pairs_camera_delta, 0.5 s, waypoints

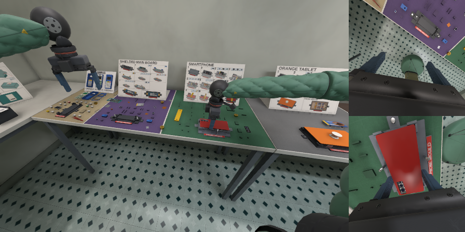R 211 37 679, 0 79 61, -18 60 -78, 75. L -386 -121 494, 0 79 61, 98 -10 14, 110. Base. Camera 487, 0 -79 -62

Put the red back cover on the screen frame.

R: position x=+0 y=+3 z=+3 grip=-3 | L: position x=+0 y=+0 z=+0 | base forward=+0 left=+0 turn_left=+0.0
